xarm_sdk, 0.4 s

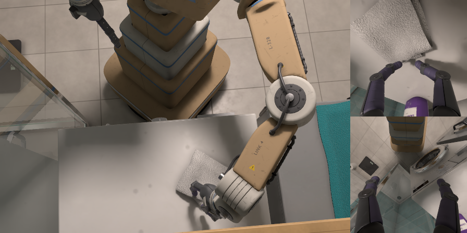R 283 26 1068, 0 0 -100, 0 100 0, 126, tips 0 -74 146, 0 74 147. L 438 512 900, 15 -22 -96, 28 94 -17, 28, tips 0 22 146, 0 -22 147. Camera 495 472 1935, -18 -15 -97, -65 76 0
right.set_servo_cartesian([282.9, 25.8, 1067.9, -179.9, -0.1, -180.0])
right.set_gripper_position(850)
right.move_thumb(0.0, -74.4, 146.1)
right.move_index(0.0, 73.6, 146.7)
left.set_servo_cartesian([437.9, 511.8, 900.1, -169.9, 11.5, 165.5])
left.set_gripper_position(186)
left.move_thumb(0.0, 22.3, 145.9)
left.move_index(0.0, -21.9, 146.7)

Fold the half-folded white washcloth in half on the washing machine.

right.set_servo_cartesian([282.9, 25.9, 1067.8, -179.9, -0.1, -180.0])
left.set_servo_cartesian([437.4, 511.7, 889.0, -169.9, 11.5, 165.5])
left.set_gripper_position(189)
left.move_thumb(0.0, 22.1, 145.6)
left.move_index(0.0, -22.3, 146.8)
